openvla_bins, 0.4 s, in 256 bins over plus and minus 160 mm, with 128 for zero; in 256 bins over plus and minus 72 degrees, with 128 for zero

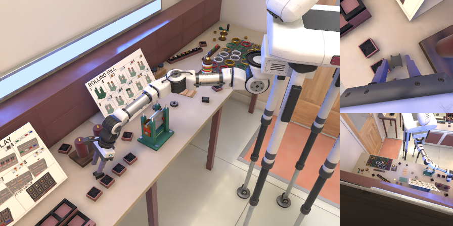R -321 235 1319, -38 84 39, -59 -54 60, 43. Base. Camera 1110, 0 -75 -66

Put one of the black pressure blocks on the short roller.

129 146 140 127 128 128 100 128 128 128
